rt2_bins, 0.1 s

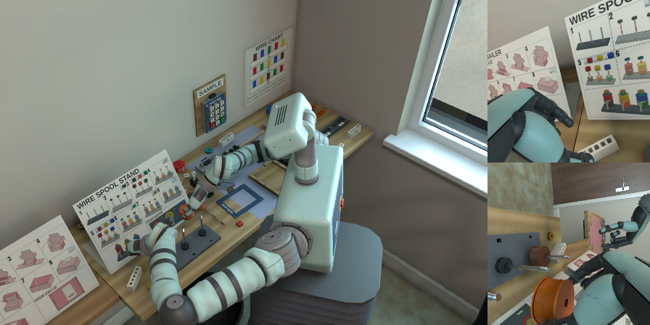R 439 -42 159, 55 -10 -83, 18 98 0, 30, tips 12 9 104, 13 66 105, 5 38 53. L 509 181 176, 5 -30 -95, -99 -17 0, 24, tips 12 -14 105, 13 -65 106, 5 -36 62. Base. Camera -47 1045 1441, 19 -72 -67, -97 -25 0

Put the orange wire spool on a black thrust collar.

0 128 138 127 128 128 128 209 128 128 128 128 128 128 128 128 128 128 128 128 128 128 128 179 128 128 128 128 128 128 128 128 128 128 128 128
